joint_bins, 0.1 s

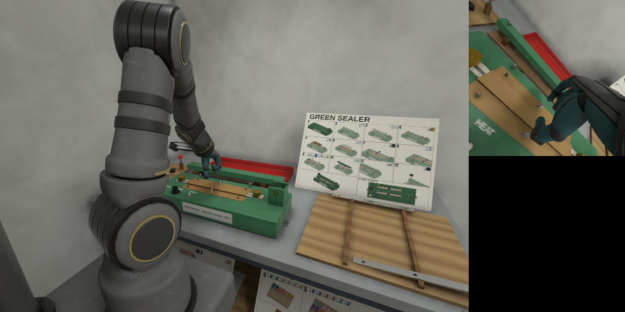R joints 18 12 42 124 -64 24 76, 470 127 105, 0 -2 -100, 100 -1 0, 20, tips 13 16 91, 14 62 92, 6 37 62. Torso joints 558. Base. Camera -137 -264 437, 84 43 -34, 44 -90 -3

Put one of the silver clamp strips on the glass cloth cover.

128 128 128 128 129 128 127 65 128 128 128 128 128 128 128 128 128 128 128 128 128
